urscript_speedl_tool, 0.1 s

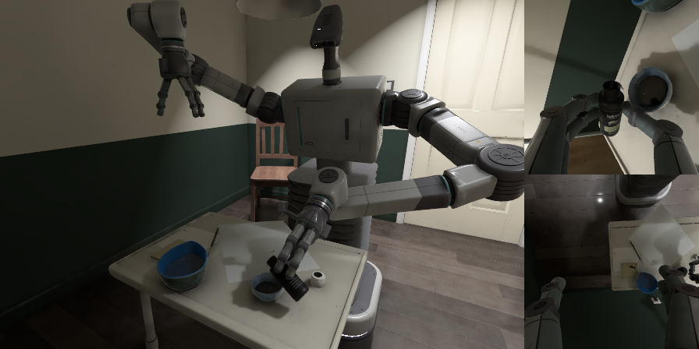R -235 27 761, 0 100 0, 87 0 -49, 126, tips 0 -75 146, 12 74 147, -12 74 147. L 41 312 430, -51 49 -71, -2 81 58, 27, tips 0 21 145, 12 -23 147, -12 -23 147. Camera 380, 0 27 96, 100 1 0

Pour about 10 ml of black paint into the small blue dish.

speedl(in_tool([0.000, 0.000, 0.000, 0.00, 0.00, 0.00]), a=5) # right
rq_move(0) # right
set_thumb([0.000, 0.000, 0.000]) # right
set_index([0.000, 0.000, 0.000]) # right
set_middle([0.000, 0.000, 0.000]) # right
speedl(in_tool([0.002, -0.005, -0.004, -0.08, 0.08, -0.19]), a=5) # left
rq_move(231) # left
set_thumb([0.000, 0.000, 0.000]) # left
set_index([0.000, 0.000, 0.000]) # left
set_middle([0.000, 0.000, 0.000]) # left
